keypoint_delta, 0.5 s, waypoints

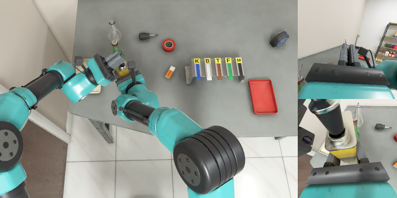R -100 867 437, -45 38 81, 88 1 48, 42. L -103 742 433, 81 -37 46, 49 0 -87, 6. Camera 1027, 0 93 36, 100 0 0

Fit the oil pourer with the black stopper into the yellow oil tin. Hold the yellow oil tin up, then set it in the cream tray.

R500500501508501504491501495 L500517498497502505503502495
